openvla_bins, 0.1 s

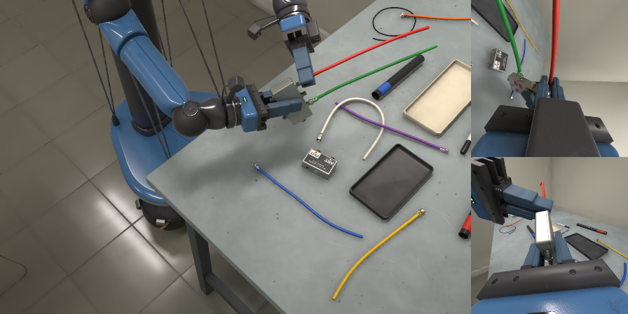R 123 -121 997, 96 -19 18, 26 72 -64, 24. L 147 -161 962, 17 96 -24, -33 -18 -93, 10. Base. Camera 932, -1 -56 -83

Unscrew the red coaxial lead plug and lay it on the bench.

128 128 128 128 128 128 2 128 128 128 145 118 124 0 128 128 128
